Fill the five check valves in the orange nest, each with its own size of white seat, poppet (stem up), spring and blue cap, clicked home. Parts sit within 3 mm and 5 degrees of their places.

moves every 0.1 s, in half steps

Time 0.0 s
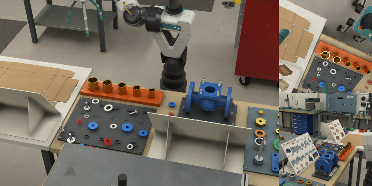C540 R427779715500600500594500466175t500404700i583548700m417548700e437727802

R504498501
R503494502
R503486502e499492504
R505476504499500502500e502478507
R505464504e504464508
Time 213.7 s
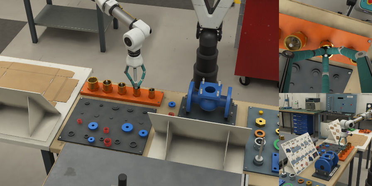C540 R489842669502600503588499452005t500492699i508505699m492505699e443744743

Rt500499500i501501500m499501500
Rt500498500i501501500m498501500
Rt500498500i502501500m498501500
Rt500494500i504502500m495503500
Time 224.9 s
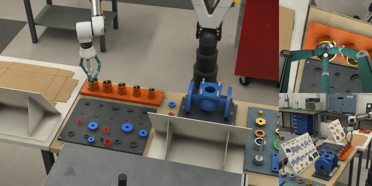C540 R432841684504600500588496452007t500490698i509505698m492505699e446740771

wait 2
R502496501
hold
Rt500506498i491495497m509495497
Rt500502499i497498499m503498499
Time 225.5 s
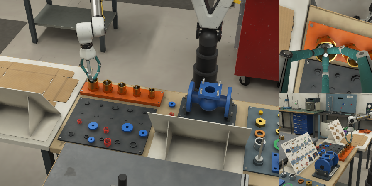C540 R432841684504600500588496452007t500490698i509505699m492505699e445740771

Rt500499500i501500500m499500500
Rt500499500i501501500m499501500
Rt500498500i501501500m499501500
Rt500498500i502501500m498501500
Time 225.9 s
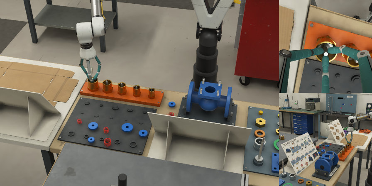C540 R432841684504600500588496452012t500487698i512507699m490506699e445740771

Rt500495500i504502500m495503500
Rt500495501i504502500m495503500
Rt500496501i503502500m496502500
Rm498501500
hold
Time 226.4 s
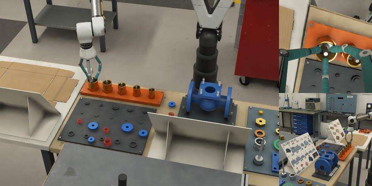C540 R432841684504600500588496452023t500483699i516509699m484509699e445740771

R503490502t500498500
R504482501
R507468498
R516458492
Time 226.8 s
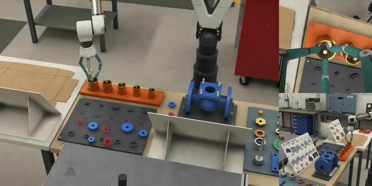C540 R433838684504600500588496452024t500481699i516509699m484509699e446740771

R539462475
R568472457
R592492439
R605504429500500503500
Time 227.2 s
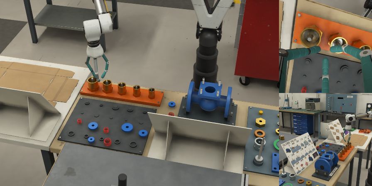C540 R447834674503600500588497452024t500481699i516509699m484509699e444740764

R612514427
R614518426
R613518425
R613518425e499516403
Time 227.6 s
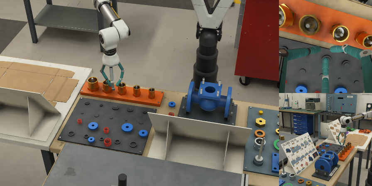C540 R464837662503600500588498452024t500481699i516509699m484509699e443743752

R613518425e504514397
R613518425499500502500e509514393
R613518425
R613516425
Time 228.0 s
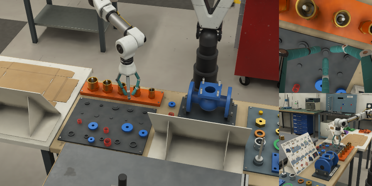C540 R484841649502600500588498452024t500481699i516509699m484509699e445745732

R613518428
R612518427499500502500
R612518427e544518387
R613518425e551518388
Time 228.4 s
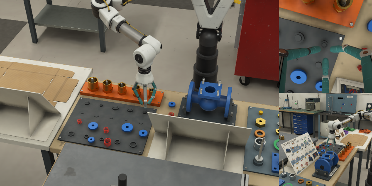C540 R503845636501600500588499452024t500481699i516509699m484509699e451750712

R613516425
R610518428
R602516432499500502500
R591514441
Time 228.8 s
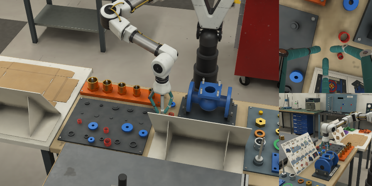C540 R522848623500600500588500452024t500481699i516509699m484509699e463754693

R571508454
R552506469
R528502484
hold
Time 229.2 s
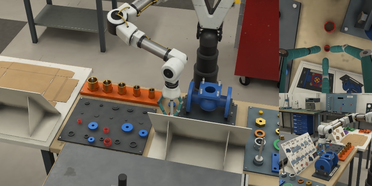C540 R531850618500600500588500452024t500481699i516509699m484509699e470756684

hold
hold
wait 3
R500498503
hold
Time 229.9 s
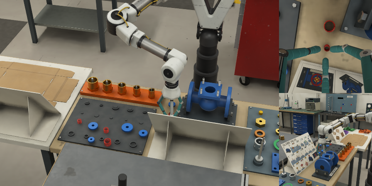C540 R531850618500600500588500452024t500481699i516509699m484509699e470756684

hold
hold
R504516501
R507534500
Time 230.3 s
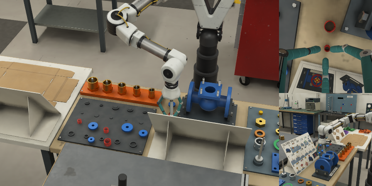C540 R530851618500600500588500452024t500481699i516509699m484509699e470757684

R507544500e512520494
R506538499e509514495
R504530501
R503522502
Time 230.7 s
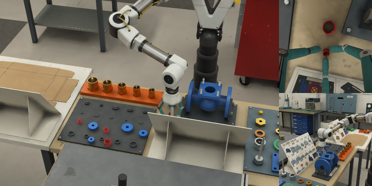C540 R531858618500600500588500452024t500481699i516509699m484509699e472760684

hold
hold
hold
Rt500502500i498499500m502499500
Rt500504500i496498500m504498500
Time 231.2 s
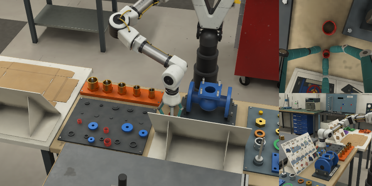C540 R531859618500600500588500452020t500483699i514508699m486508699e472760684

Rt500504500m504498500
Rt500504500i497498500m503498500
Rt500503499i496498499m504497499
Rt500511496i485492494m515491494
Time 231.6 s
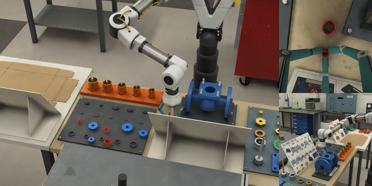C540 R531859618500600500588500452013t500486699i511507699m489506699e472760684

Rt500520492i475485488m525486488
Rt500521492i473484487m527485487
Ri474485487
R502492501t500519493i475485488
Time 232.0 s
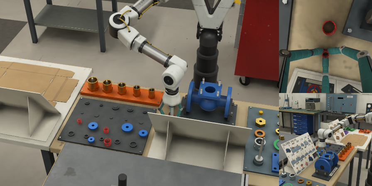C540 R531859618500600500588500452010t500488698i510506698m490506699e472760684

R500484503m526485487
R497472510t500518493m525486488
R493462522
R482454547
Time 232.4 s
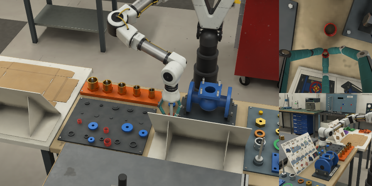C540 R530855620500600500588500452010t500488698i510506698m490506699e470759685

R472452572
R461450594
R456450607
R452450612e436466597
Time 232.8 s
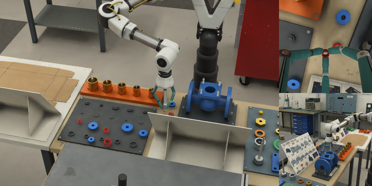C540 R523846636500600499588499452010t500488698i510506698m490506699e460754697

R452452615
R453454610
R458458604
R465466589
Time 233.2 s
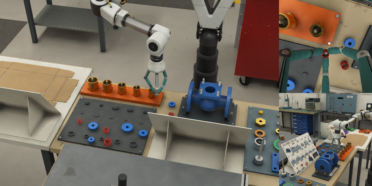C540 R514838655500600499588499452010t500488698i510506698m490506699e450749716

R470474575
R479488554m526485487
R486500537
R495504519
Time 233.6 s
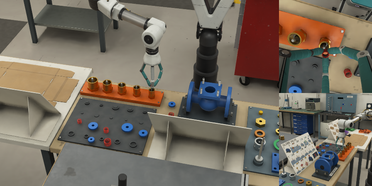C540 R510837664500600499588499452010t500488698i510506698m490506699e446747727

hold
R503498502502500501500
hold
hold
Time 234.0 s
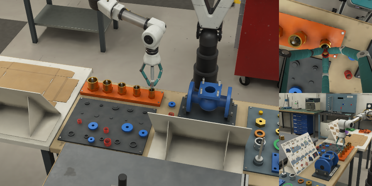C540 R510837665500600500588500452010t500488698i510506698m490506699e446747728

R500506503
R498512503
R498520503
R500520503
